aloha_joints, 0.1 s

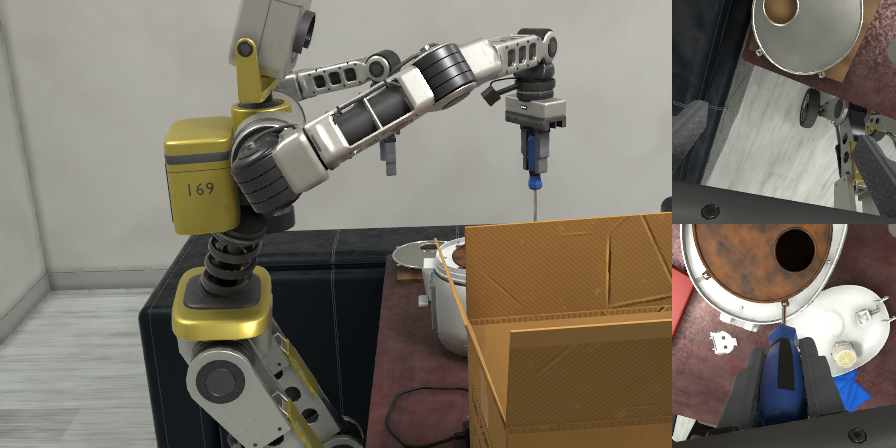R joints 116 -3 -113 54 -56 89 26, 514 19 321, -1 -3 -100, -41 91 -3, 24. L joints 132 98 -120 128 93 -103 31, 287 391 241, 0 0 -100, 0 -100 0, 110. Torso joints 397. Base. Camera 97 -1621 817, 3 94 -33, 100 -6 -7
[2.309, 1.718, -2.099, 2.231, 1.618, -1.793, 0.547, 1.00, 2.020, -0.057, -1.978, 0.937, -0.974, 1.552, 0.459, 0.22, 0.397, 0.000, 0.000, 0.000]

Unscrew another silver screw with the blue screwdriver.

[2.309, 1.719, -2.099, 2.231, 1.617, -1.793, 0.546, 1.00, 2.045, -0.070, -2.028, 0.940, -0.924, 1.528, 0.941, 0.00, 0.397, 0.000, 0.000, 0.000]
